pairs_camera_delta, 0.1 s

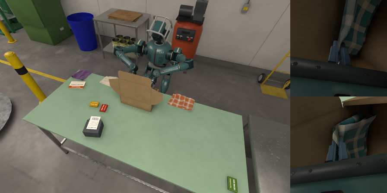R -142 -57 1234, -21 96 -17, 17 21 96, 4. L -4 -14 1204, -48 87 -10, 17 21 96, 5. Base. Camera 1857, 2 -68 -74

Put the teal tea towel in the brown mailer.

R: position x=+0 y=+2 z=+2 rotation rx=-0.1 ry=+0.0 rz=+0.0 grip=-4 | L: position x=-1 y=+1 z=+2 rotation rx=-0.1 ry=+0.0 rz=+0.0 grip=-5 | base forward=+0 left=+0 turn_left=+0.0
